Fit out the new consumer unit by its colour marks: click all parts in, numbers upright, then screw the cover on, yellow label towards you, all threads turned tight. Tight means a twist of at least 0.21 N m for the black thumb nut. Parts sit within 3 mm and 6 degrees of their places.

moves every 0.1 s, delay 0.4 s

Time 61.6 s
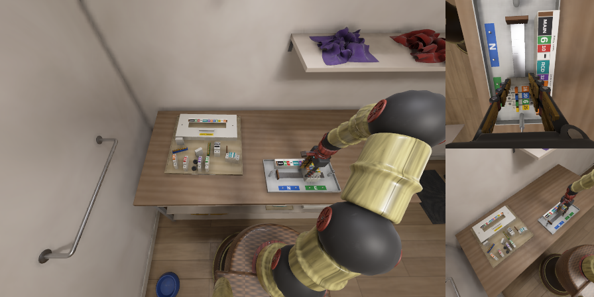C557 R615716352500600500499500600044e584560301

R499494499
R499492499
hold
hold
R499492500500501500512
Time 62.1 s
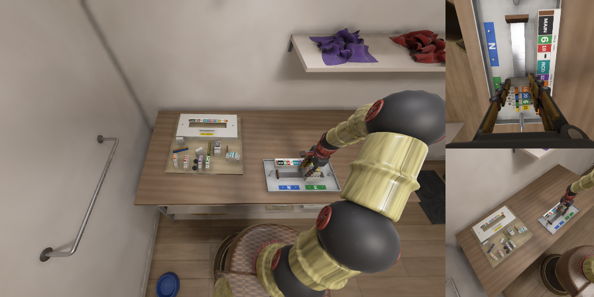C557 R615716353502600500499500600043e584560302

hold
hold
hold
hold
hold
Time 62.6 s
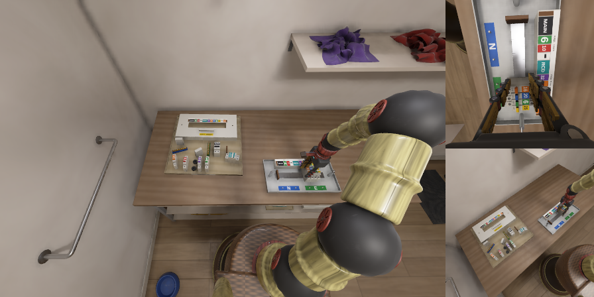C557 R614716351501600500499500600043e583559299

hold
hold
hold
hold
hold
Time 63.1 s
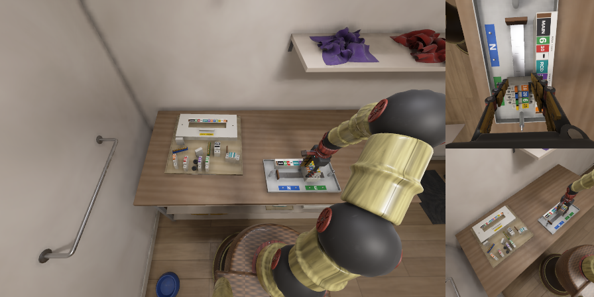C557 R615715352501600500500500600056e583559300

hold
R498498498
hold
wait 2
R493490500500496500500
R484481501500490500500
